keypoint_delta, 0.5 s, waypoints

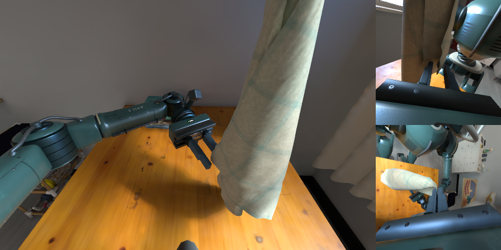R 118 -84 229, -66 69 -29, -65 -72 -23, 2. L 57 268 236, 49 20 -85, -87 0 -50, 27. Base. Head 0 36. Camera 1224, 0 59 81, 100 0 0

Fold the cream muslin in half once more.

R500500500503503501497497499 L500501500513500507487500493 B500500500 E500500
